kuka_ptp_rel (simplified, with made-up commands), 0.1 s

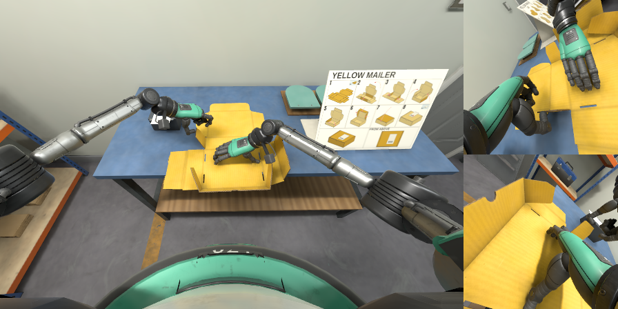R joints 43 28 -59 80 79 -60 -59, 451 -24 -3, 2 3 -100, 0 100 3, 96, tips 14 -37 105, 21 130 107, 4 130 108, -12 131 105, -31 125 84. L joints 57 40 -66 74 100 -48 -52, 560 119 78, 6 -15 -99, -40 90 -17, 24, tips 18 -21 105, 16 -77 107, 6 -44 74, -10 -40 66, -22 -39 60. Torso joints 318. Base. Head -1 52. Camera 95 0 564, 58 -1 -82, -1 -100 0

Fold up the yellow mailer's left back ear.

L: PTP_REL {A1 0.13, A2 -1.48, A3 -0.32, A4 -0.47, A5 -1.06, A6 0.63, A7 1.04}
L: GRIP(26.5)
L: SET_thumb({thumb_x -0.8, thumb_y 1.5, thumb_z 1.0})
